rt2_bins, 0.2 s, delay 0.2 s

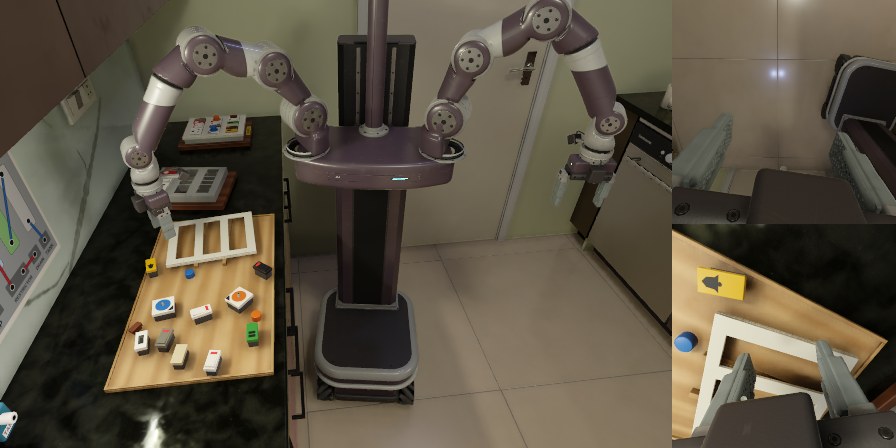R 277 -549 88, -1 0 -100, -68 -73 1, 59. L 180 525 138, 0 0 -100, 0 -100 0, 94. Base. Camera 1131 -27 770, -79 -6 -61, -6 100 -2

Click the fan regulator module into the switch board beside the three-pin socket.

0 165 140 128 127 128 105 95 128 128 128 128 128 128 0 128 128 128
